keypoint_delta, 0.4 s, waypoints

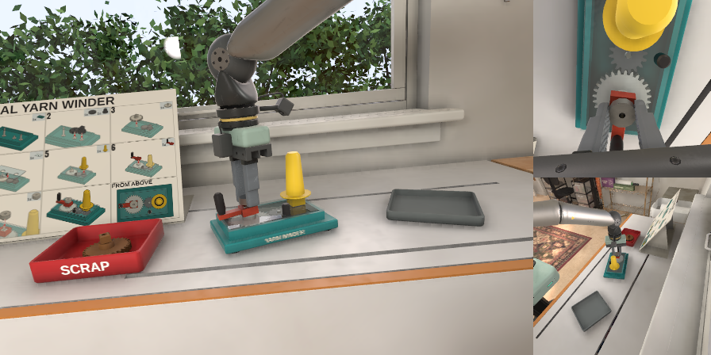R -48 172 559, 0 100 0, 54 0 -84, 26. Camera 242, -2 24 97, 100 9 0

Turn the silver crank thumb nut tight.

R499499501531500480471500519
